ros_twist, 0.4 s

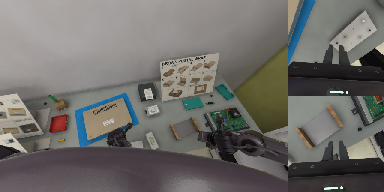R 312 -301 138, 34 -3 -94, -10 -99 0, 14. L 236 135 53, 0 0 -100, -53 -85 0, 14. Base. Camera 121 4 812, 52 5 -85, 9 -100 0

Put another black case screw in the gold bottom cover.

right_twist: {linear: {x: 0.000, y: 0.000, z: 0.000}, angular: {x: 0.00, y: 0.00, z: 0.00}}
right_gripper: {position: 0.014}
left_twist: {linear: {x: -0.001, y: -0.004, z: -0.002}, angular: {x: 0.00, y: 0.00, z: 0.11}}
left_gripper: {position: 0.014}
cmd_vel: {linear: {x: 0.000, y: 0.000}, angular: {z: 0.000}}
